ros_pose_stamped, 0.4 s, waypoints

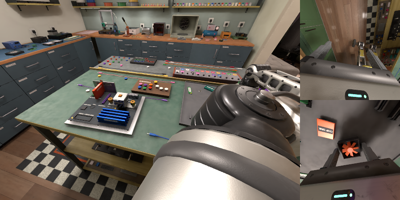R -31 -666 28, 0 0 -100, -84 55 0, 70. L 380 384 317, 0 0 -100, 0 -100 0, 110. Base. Head -55 40. Camera 89 -70 439, 44 -63 -64, -82 -57 0
right_pose: {position: {x: -0.0306, y: -0.6660, z: 0.0282}, orientation: {x: 0.477, y: -0.879, z: -0.002, w: 0.002}}
right_gripper: {position: 0.0703}
left_pose: {position: {x: 0.3804, y: 0.3841, z: 0.3173}, orientation: {x: 1.000, y: 0.001, z: 0.000, w: 0.000}}
left_gripper: {position: 0.1100}
base: {forward: 0.0000, left: 0.0000, turn_left: 0.000}
head: {pan: -0.959, tilt: 0.697}

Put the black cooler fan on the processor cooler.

right_pose: {position: {x: -0.0306, y: -0.6658, z: 0.0271}, orientation: {x: 0.473, y: -0.881, z: -0.001, w: 0.002}}
right_gripper: {position: 0.0303}
